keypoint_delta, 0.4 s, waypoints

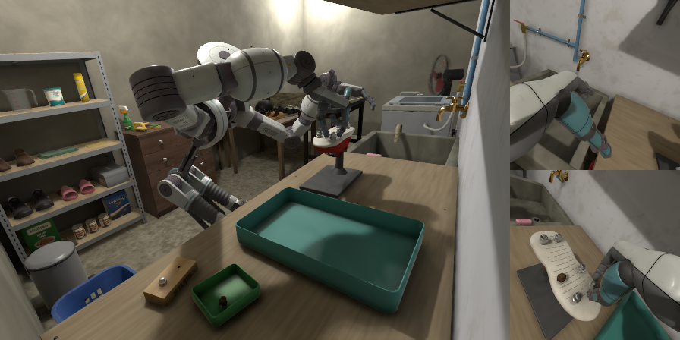R 256 244 902, 0 100 -1, 99 0 -14, 10, tips 21 36 153, 23 80 154, 9 53 87. L 513 245 1363, 1 68 -73, -100 3 2, 119, tips 21 13 152, 30 -130 154, 6 -130 154. Camera 467, -3 37 93, 100 8 0

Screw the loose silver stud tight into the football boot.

R501501498500500483501499524t499500500i500500500m499500505 L500500500
